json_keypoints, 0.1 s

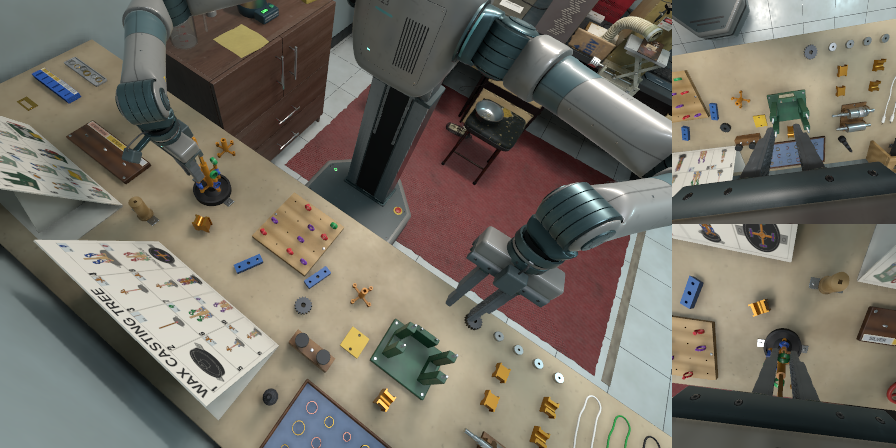R 657 -230 971, -14 -1 -99, 0 -100 1, 21. L 605 454 1120, 26 0 -96, 0 100 0, 35. Base. Camera 906 287 1696, -44 -18 -88, -58 81 12
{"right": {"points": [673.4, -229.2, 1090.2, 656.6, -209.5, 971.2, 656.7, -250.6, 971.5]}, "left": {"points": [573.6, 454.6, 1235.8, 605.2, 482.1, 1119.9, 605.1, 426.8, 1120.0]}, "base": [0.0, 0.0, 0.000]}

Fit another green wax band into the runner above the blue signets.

{"right": {"points": [673.3, -229.2, 1087.6, 656.5, -219.9, 968.7, 656.5, -240.0, 968.9]}, "base": [0.0, -0.1, 0.000]}
